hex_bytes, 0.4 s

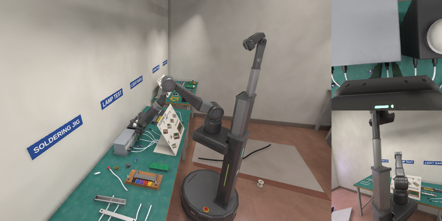R -257 838 1183, -28 96 7, 24 0 97, 26. Base. Camera 1666, 0 43 90, 100 1 0

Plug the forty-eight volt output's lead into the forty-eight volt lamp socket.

81580173A800800800C45800800800
